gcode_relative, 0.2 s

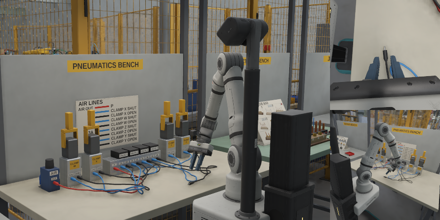R 388 -50 77, -6 49 -87, 99 13 0, 24. Base. Camera -955 1321 633, 74 -65 -15, -66 -75 0

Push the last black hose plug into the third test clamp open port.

G91 G1 X-0.7 Y4.5 Z-11.6 A0.0 B0.0 C0.5 S24.4
